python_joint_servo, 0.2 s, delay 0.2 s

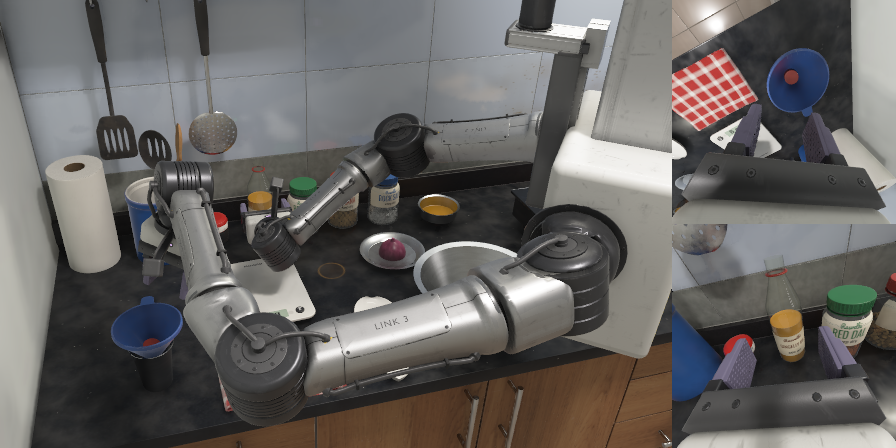R joints 80 0 -116 61 21 -107 -58, 678 -104 114, 62 -78 -11, -78 -62 0, 78. L joints 77 45 -66 92 69 -100 139, 606 297 224, 20 10 -97, 97 12 21, 53. Torso joints 366. Base. Camera 26 929 849, 36 -77 -54, -90 -43 1
right.servo_j([1.391, 0.007, -2.031, 1.058, 0.362, -1.870, -1.020])
right.gripper.move(0.078)
left.servo_j([1.350, 0.778, -1.158, 1.602, 1.196, -1.751, 2.422])
left.gripper.move(0.053)
torso.move(0.366)
base.move(0.000, 0.000, 0.000)

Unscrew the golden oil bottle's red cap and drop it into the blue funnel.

right.servo_j([1.394, -0.002, -2.030, 1.059, 0.363, -1.891, -1.022])
left.servo_j([1.375, 0.784, -1.134, 1.657, 1.235, -1.813, 2.463])
left.gripper.move(0.072)
